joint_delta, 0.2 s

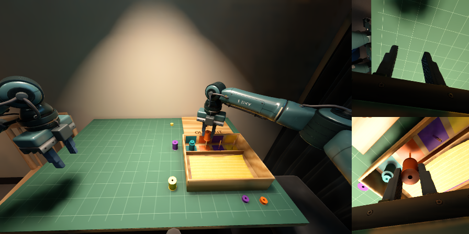R joints 92 29 -88 76 -89 94 72, 547 -158 907, 0 0 -100, -41 -91 0, 29. L joints 121 74 -108 117 -77 97 133, 373 335 966, -1 0 -100, 100 1 -1, 44. Torso joints 309. Base. Head -1 31. Camera 119 -1 1260, 86 -1 -52, -2 -100 0

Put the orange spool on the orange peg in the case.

R499500500500499499500495 B500500500
